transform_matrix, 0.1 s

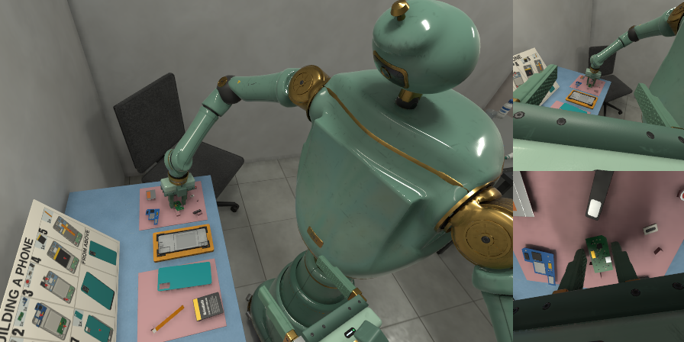R 377 -460 16, 13 2 -99, -99 -1 -13, 36. L 346 128 455, 3 -99 -10, -99 -2 -10, 110. Base. Camera 542 258 898, -41 -58 -70, -86 50 9
right matrix: 0.008 -0.991 0.130 0.377 -1.000 -0.006 0.021 -0.460 -0.020 -0.130 -0.991 0.016; gripper: 0.036
left matrix: -0.096 -0.995 0.028 0.346 -0.098 -0.019 -0.995 0.128 0.990 -0.099 -0.096 0.455; gripper: 0.110
base: 0.000 0.000 0.000

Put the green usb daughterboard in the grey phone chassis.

right matrix: 0.008 -0.991 0.130 0.378 -1.000 -0.005 0.021 -0.460 -0.020 -0.131 -0.991 0.016; gripper: 0.023
